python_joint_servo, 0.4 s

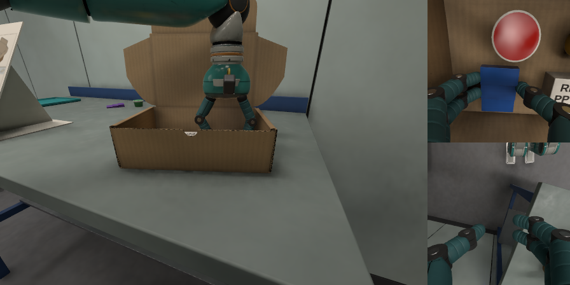R joints 87 86 -36 137 116 -103 -12, 312 -237 184, 1 0 -100, 0 100 0, 36, tips 0 -27 146, 12 26 146, -12 26 147. L joints 99 28 -69 69 83 -90 -29, 554 2 19, 0 -1 -100, 0 100 -1, 43, tips 0 31 145, 12 -30 147, -12 -30 146. Torso joints 440. Base. Head 4 22. Camera 196 6 155, 92 6 -38, 6 -100 0
right.servo_j([1.523, 1.494, -0.627, 2.392, 2.020, -1.793, -0.217])
right.gripper.move(0.036)
right.move_thumb(0.000, -0.027, 0.146)
right.move_index(0.012, 0.026, 0.146)
right.move_middle(-0.012, 0.026, 0.147)
left.servo_j([1.730, 0.492, -1.204, 1.206, 1.456, -1.573, -0.505])
left.gripper.move(0.043)
left.move_thumb(0.000, 0.031, 0.145)
left.move_index(0.012, -0.030, 0.147)
left.move_middle(-0.012, -0.030, 0.146)
torso.move(0.440)
base.move(0.000, 0.000, 0.000)
head.move(0.062, 0.387)

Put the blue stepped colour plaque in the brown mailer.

right.servo_j([1.524, 1.493, -0.627, 2.390, 2.021, -1.795, -0.218])
right.move_thumb(0.000, -0.026, 0.145)
left.servo_j([1.725, 0.492, -1.207, 1.209, 1.455, -1.569, -0.503])
left.gripper.move(0.054)
left.move_thumb(0.000, 0.036, 0.145)
left.move_index(0.012, -0.035, 0.146)
left.move_middle(-0.012, -0.036, 0.146)
head.move(0.060, 0.384)
